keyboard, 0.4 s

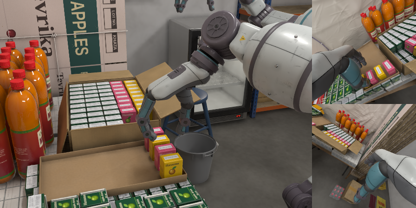R 170 194 1429, 0 100 0, -96 0 -26, 119, tips 21 -14 152, 30 130 154, 6 130 155. L 24 370 678, -3 100 -1, 96 3 29, 52, tips 21 -22 154, 34 -94 155, 9 -94 155. Base. Camera 622, 0 41 91, 100 0 0

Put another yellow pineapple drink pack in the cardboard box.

L> d15 f12 s31 x1
